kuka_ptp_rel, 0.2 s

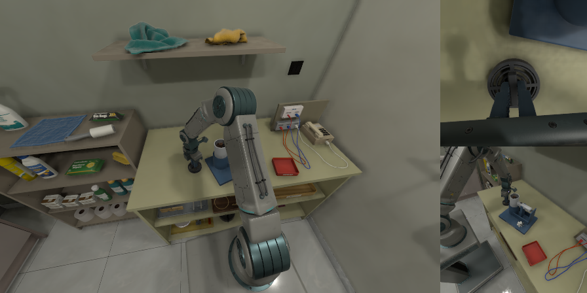R joints 2 41 24 103 -24 40 -84, 554 138 853, 0 0 -100, -87 -49 0, 11. Torso joints 509. Camera 2 130 1523, 69 -18 -70, -25 -97 0

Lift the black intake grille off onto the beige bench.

PTP_REL {A1 -0.01, A2 -0.03, A3 0.01, A4 -0.02, A5 0.03, A6 0.06, A7 0.02}
GRIP(35.2)
